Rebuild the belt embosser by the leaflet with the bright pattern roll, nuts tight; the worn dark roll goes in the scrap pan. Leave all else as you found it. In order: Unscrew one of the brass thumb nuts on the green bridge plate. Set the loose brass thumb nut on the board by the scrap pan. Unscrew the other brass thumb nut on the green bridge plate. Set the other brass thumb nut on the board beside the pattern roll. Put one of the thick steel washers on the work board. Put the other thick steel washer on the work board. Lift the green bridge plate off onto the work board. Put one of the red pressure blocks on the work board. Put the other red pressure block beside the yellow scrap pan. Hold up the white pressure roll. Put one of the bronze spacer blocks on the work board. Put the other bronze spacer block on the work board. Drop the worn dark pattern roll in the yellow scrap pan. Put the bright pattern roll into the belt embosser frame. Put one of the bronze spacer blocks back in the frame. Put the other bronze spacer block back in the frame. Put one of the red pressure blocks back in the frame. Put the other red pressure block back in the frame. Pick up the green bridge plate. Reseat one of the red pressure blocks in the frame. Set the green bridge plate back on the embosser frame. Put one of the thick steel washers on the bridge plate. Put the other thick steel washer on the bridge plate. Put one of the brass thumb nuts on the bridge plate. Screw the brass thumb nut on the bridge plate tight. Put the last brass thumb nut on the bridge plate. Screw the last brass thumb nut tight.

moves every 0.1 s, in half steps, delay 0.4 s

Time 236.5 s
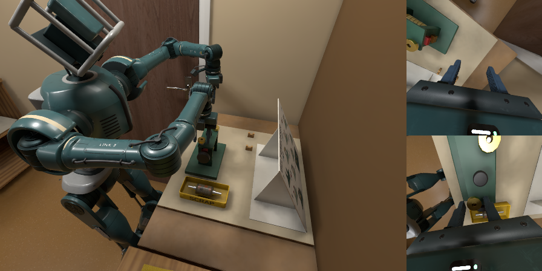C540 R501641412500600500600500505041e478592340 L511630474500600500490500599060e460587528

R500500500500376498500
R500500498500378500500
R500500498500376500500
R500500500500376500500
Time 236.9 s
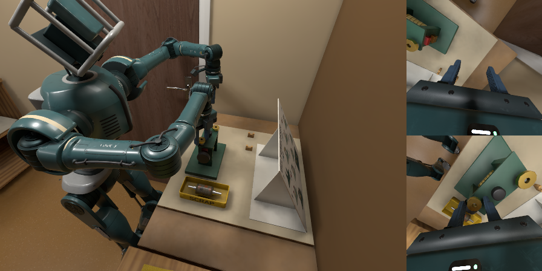C540 R501641413500600500558500581041e478593340 L511630474500600500490500599060e460587528

R500500500500394500484
R500502500500478500500
R500502500500566500500
R500500500498612500500
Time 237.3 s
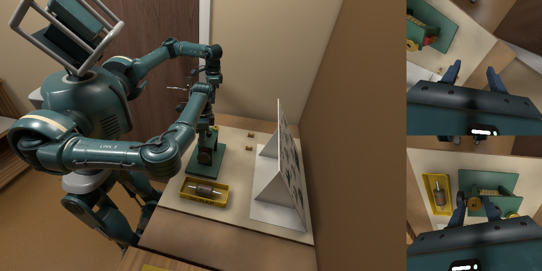C540 R501641412500600500473500596041e478594340 L511630474500600500490500599060e460587528

R500500500500622500500
R500500500500624500493
R500500500500624502500
R500500500500622500500
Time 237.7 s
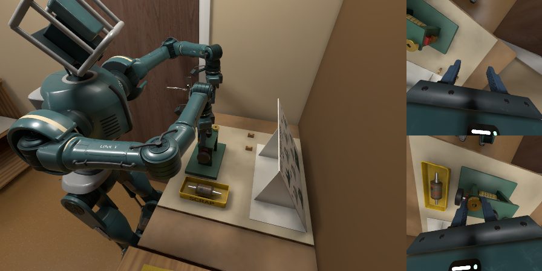C540 R501641413500600500496500600031e478594340 L511630474500600500490500599060e460587528

R500500500500622500504
R500500500500622502500
R500500500500622502500
R500500500500622500500
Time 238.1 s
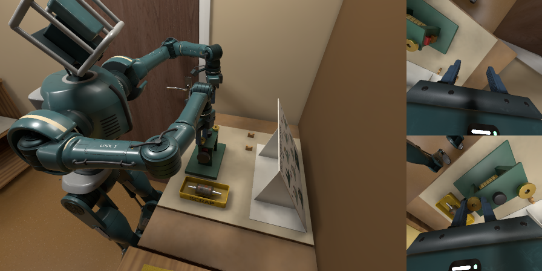C540 R501641413500600500576500565031e478593340 L511630474500600500490500599060e460587528

R500500500500624500500
R500500500500624502500
R498500500500624502500
R498500500500622500500
